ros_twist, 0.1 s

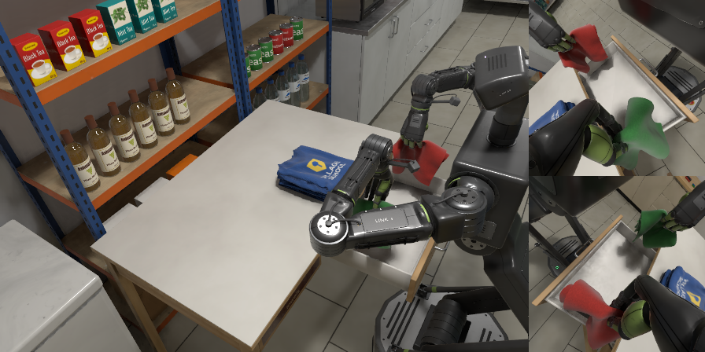R 275 -231 966, 0 -41 -91, -2 91 -41, 4, tips 14 29 125, 22 48 125, 4 48 126, -13 48 122, -27 49 109. L 278 116 964, 1 40 -92, -1 92 40, 5, tips 15 -26 125, 21 -46 124, 5 -46 125, -13 -47 121, -28 -49 109. Base. Camera -27 1015 1872, 49 -59 -64, -82 -57 -10

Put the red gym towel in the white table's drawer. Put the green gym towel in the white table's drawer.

right_twist: {linear: {x: 0.000, y: 0.000, z: 0.000}, angular: {x: 0.00, y: 0.00, z: 0.00}}
right_gripper: {position: 0.000}
right_thumb: {thumb_x: 0.000, thumb_y: 0.000, thumb_z: 0.000}
right_index: {index_x: 0.000, index_y: 0.000, index_z: 0.000}
right_middle: {middle_x: 0.000, middle_y: 0.000, middle_z: 0.000}
right_ring: {ring_x: 0.000, ring_y: 0.000, ring_z: 0.000}
right_little: {little_x: 0.000, little_y: 0.000, little_z: 0.000}
left_twist: {linear: {x: 0.000, y: 0.000, z: 0.000}, angular: {x: 0.00, y: 0.00, z: 0.00}}
left_gripper: {position: 0.000}
left_thumb: {thumb_x: 0.000, thumb_y: 0.000, thumb_z: 0.000}
left_index: {index_x: 0.000, index_y: 0.000, index_z: 0.000}
left_middle: {middle_x: 0.000, middle_y: 0.000, middle_z: 0.000}
left_ring: {ring_x: 0.000, ring_y: 0.000, ring_z: 0.000}
left_little: {little_x: 0.000, little_y: 0.000, little_z: 0.000}
cmd_vel: {linear: {x: 0.000, y: 0.000}, angular: {z: 0.00}}
